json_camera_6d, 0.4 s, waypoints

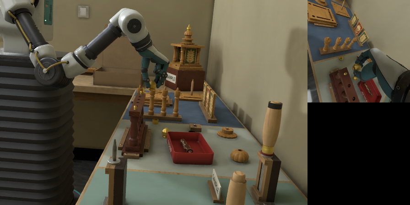R -5 -64 998, -6 97 23, 79 -9 61, 20, tips 15 30 124, 24 65 126, 6 64 125, -10 43 56, -22 42 51. Base. Camera 1117, 7 -97 -23
{"arm": {"position": [-0.005, -0.064, 0.998], "rotation": [-0.609, -0.216, 0.763, 0.791, -0.093, 0.605], "gripper": 0.020, "thumb": [0.015, 0.030, 0.124], "index": [0.024, 0.065, 0.126], "middle": [0.006, 0.064, 0.125], "ring": [-0.010, 0.043, 0.056], "little": [-0.022, 0.042, 0.051]}, "base": [0.000, 0.000, 0.000]}

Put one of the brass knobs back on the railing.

{"arm": {"position": [-0.038, -0.066, 0.996], "rotation": [-0.301, -0.243, 0.922, 0.951, -0.012, 0.308], "gripper": 0.005, "thumb": [0.016, 0.044, 0.120], "index": [0.022, 0.056, 0.123], "middle": [0.006, 0.058, 0.123], "ring": [-0.010, 0.043, 0.056], "little": [-0.021, 0.042, 0.051]}, "base": [0.000, 0.000, 0.000]}
